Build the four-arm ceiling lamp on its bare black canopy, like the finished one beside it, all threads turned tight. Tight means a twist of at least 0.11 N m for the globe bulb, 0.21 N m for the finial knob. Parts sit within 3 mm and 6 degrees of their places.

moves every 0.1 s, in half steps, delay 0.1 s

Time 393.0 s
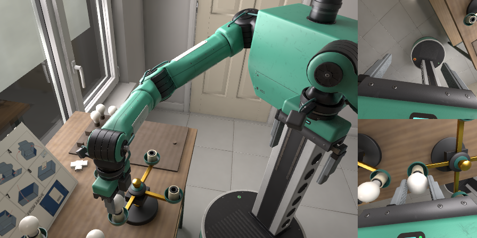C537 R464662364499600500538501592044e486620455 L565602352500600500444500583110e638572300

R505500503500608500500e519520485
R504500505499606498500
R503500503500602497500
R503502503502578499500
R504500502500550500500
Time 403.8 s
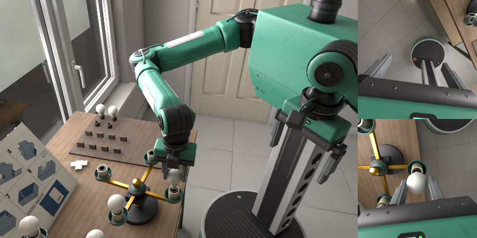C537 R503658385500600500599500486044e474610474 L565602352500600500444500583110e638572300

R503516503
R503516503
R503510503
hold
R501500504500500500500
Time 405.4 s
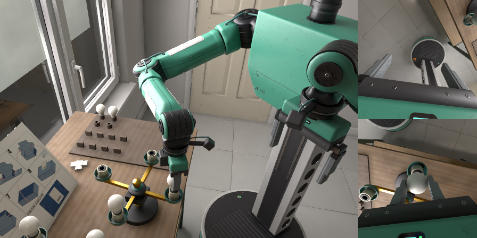C537 R503661385500600500513500401044e477621475 L565602352500600500444500583110e638572300

R503500503502608499500
R501500504502610499500e503504495
R503500503502610499500e497494497
R503500503502608499500
R501500502502608499500e505508496
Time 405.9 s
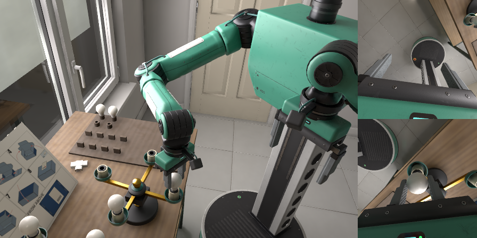C537 R503662385500600500424500435044e478622475 L565603352500600500444500583110e638572300

R503500503502608499500e500500497
R503500503502610499500
R501500502502610499500e502500499
R501500502502608499500e499496498
R500500503500608500500
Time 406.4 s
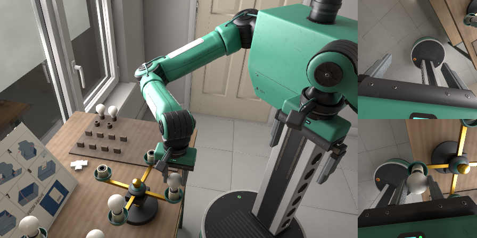C537 R503662385500600500404500528044e478623474 L565602352500600500444500583110e638572300

R501500504500610500500e503506500
R500500503500610500500e500498500
R500500503502608499500
R500500503502608499500e499498498
R500500503500610500500
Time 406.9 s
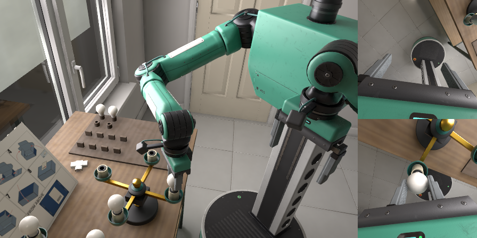C537 R503662385500600500471500596044e479624474 L565602352500600500444500583110e638572300

R500500503501610502500e506510498
R501502504503608500500
R501502504502608499500
R501500504502604499500
R501500504502578499500
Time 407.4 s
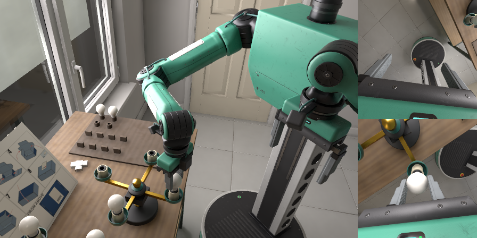C537 R503662385500600499564501577044e480627474 L565602352500600500444500583110e638572300

R501500504502548499500
R501500504502522499500
hold
hold
R500500503500500500510
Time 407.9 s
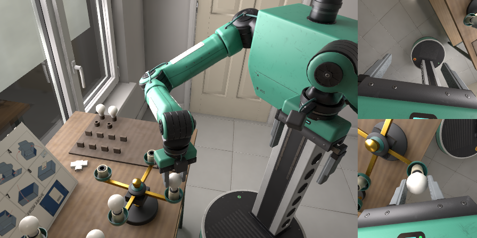C537 R503662385500600500589500545044e482631474 L565602352500600500444500583110e638572300

hold
hold
hold
R503498503500492500500
R503498503500456500500
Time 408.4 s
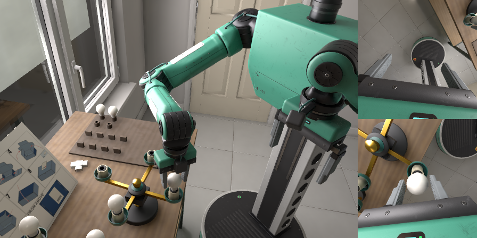C537 R503662385500600500590500545054e482631474 L565602352500600500444500583110e638572300

R501498502500416500500
R500496503497396500500
R500496503497394500500
R501498504500394500500
R501498502500392500500
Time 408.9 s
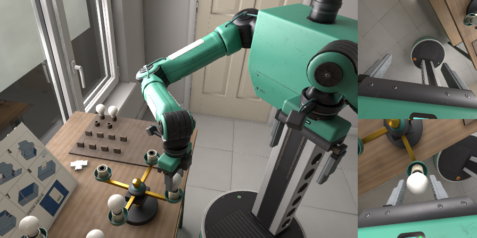C537 R503662385500600500540500592054e479625475 L565602352500600500444500583110e638572300

R500498503498392501500
R500496503497392500500
R501498504499392498500
R503498503500392500500
R501498502498392501500
